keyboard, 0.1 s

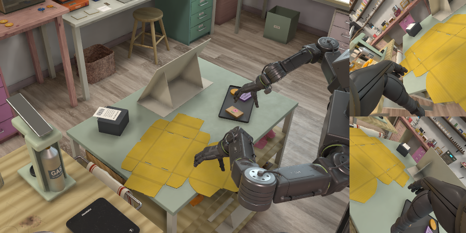R 331 1035 1394, 0 100 0, -92 0 39, 81, tips 13 -10 103, 18 89 104, 3 90 105, -11 90 102, -24 88 86. L 147 1061 1035, 0 100 0, 92 0 -39, 81, tips 13 10 103, 18 -89 104, 3 -90 105, -11 -90 102, -24 -88 86. Base. Camera 2027, 1 62 78, 100 -1 0

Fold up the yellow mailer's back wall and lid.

R> f5 L> f6 w1
